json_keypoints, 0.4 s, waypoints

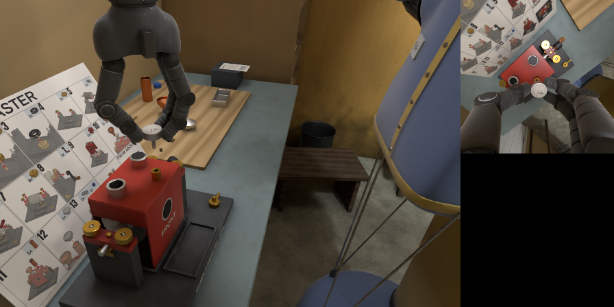R 614 265 1054, 1 -1 -100, -77 -64 0, 22, tips 0 -22 176, 15 22 178, -15 23 178. Camera 420 673 1293, 13 -83 -55, -98 -18 3
{"arm": {"points": [613.1, 266.1, 1173.7, 629.7, 278.5, 1053.7, 597.8, 251.7, 1053.7], "thumb": [0.0, -22.1, 176.0], "index": [15.2, 21.6, 177.8], "middle": [-15.2, 22.6, 177.6]}}

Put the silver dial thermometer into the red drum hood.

{"arm": {"points": [609.9, 273.3, 1147.4, 620.8, 281.5, 1027.4, 600.1, 264.1, 1027.4], "thumb": [0.0, -14.5, 173.1], "index": [15.2, 14.8, 175.8], "middle": [-15.2, 17.7, 176.1]}}
